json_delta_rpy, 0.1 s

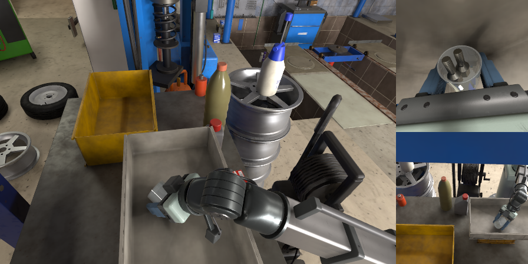R 791 -321 185, 46 -48 -74, 72 70 0, 57. Camera 788 -35 679, -18 -70 -69, -98 20 5

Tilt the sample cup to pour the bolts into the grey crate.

{"arm": {"position": {"x": -0.2, "y": 0.0, "z": 0.9}, "rotation": {"roll": -1.0, "pitch": -0.9, "yaw": 0.0}, "grip": 0.53}}
